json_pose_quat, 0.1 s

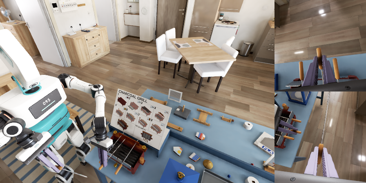R 470 -251 321, 46 -1 -89, -3 -100 0, 13. L 584 -102 157, 15 -37 -92, -97 12 -21, 13. Base. Camera 942 -384 984, -33 72 -61, 92 39 -3
{"right": {"position": [0.470, -0.251, 0.321], "rotation": [0.002, 0.972, -0.013, 0.235], "gripper": 0.013}, "left": {"position": [0.584, -0.102, 0.157], "rotation": [0.064, 0.633, -0.747, 0.193], "gripper": 0.013}, "base": [0.000, 0.000, 0.000]}

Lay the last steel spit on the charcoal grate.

{"right": {"gripper": 0.000}, "left": {"position": [0.585, -0.099, 0.155], "rotation": [0.063, 0.633, -0.747, 0.192], "gripper": 0.000}}
